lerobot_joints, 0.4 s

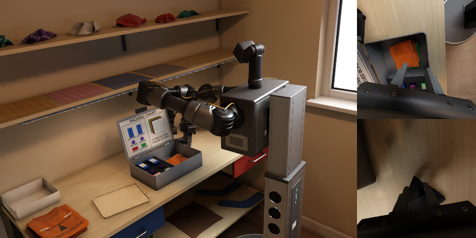R joints 86 -14 -143 27 -46 46 66, 681 -43 809, 1 14 -99, 100 -6 0, 34. L joints 105 15 -100 133 -78 -1 88, 398 102 953, 14 -3 -99, -85 50 -13, 44. Torso joints 709. Base. Camera -683 1385 1746, 62 -70 -36, -77 -64 -7
{"right_j1.pos": 86.4, "right_j2.pos": -13.7, "right_j3.pos": -143.1, "right_j4.pos": 27.1, "right_j5.pos": -46.0, "right_j6.pos": 46.2, "right_j7.pos": 66.4, "right_grip.pos": 31, "left_j1.pos": 105.5, "left_j2.pos": 14.5, "left_j3.pos": -99.6, "left_j4.pos": 133.0, "left_j5.pos": -78.1, "left_j6.pos": -0.5, "left_j7.pos": 87.7, "left_grip.pos": 40, "t1.pos": 709.2, "forward.pos": 0.0, "left.pos": 0.0, "turn_left.pos": 0.0}

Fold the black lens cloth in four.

{"right_j1.pos": 83.9, "right_j2.pos": -14.5, "right_j3.pos": -145.9, "right_j4.pos": 24.1, "right_j5.pos": -43.6, "right_j6.pos": 47.8, "right_j7.pos": 67.5, "right_grip.pos": 31, "left_j1.pos": 105.4, "left_j2.pos": 14.6, "left_j3.pos": -99.6, "left_j4.pos": 132.9, "left_j5.pos": -78.1, "left_j6.pos": -0.6, "left_j7.pos": 87.5, "left_grip.pos": 40, "t1.pos": 709.3, "forward.pos": 0.0, "left.pos": 0.0, "turn_left.pos": 0.0}
